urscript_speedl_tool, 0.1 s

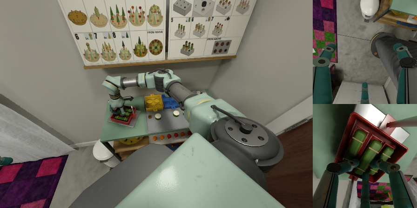R -250 579 440, -7 100 -2, -26 -4 -96, 28, tips 0 -24 147, 17 12 145, -17 12 145. L -439 298 5, 0 100 0, 64 0 77, 142, tips 0 82 147, 71 -41 147, -71 -41 147. Base. Head -39 48. Camera 634, 0 75 67, 100 0 0

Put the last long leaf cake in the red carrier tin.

speedl(in_tool([0.016, -0.008, 0.007, 0.00, 0.00, 0.00]), a=5) # right
rq_move(231) # right
set_thumb([0.000, 0.000, 0.000]) # right
set_index([0.000, 0.000, 0.000]) # right
set_middle([0.000, 0.000, 0.000]) # right
speedl(in_tool([0.000, 0.000, 0.000, 0.00, 0.00, 0.00]), a=5) # left
rq_move(0) # left
set_thumb([0.000, 0.000, 0.000]) # left
set_index([0.000, 0.000, 0.000]) # left
set_middle([0.000, 0.000, 0.000]) # left
set_base([0.000, 0.000, 0.00])
set_head([0.00, 0.00])
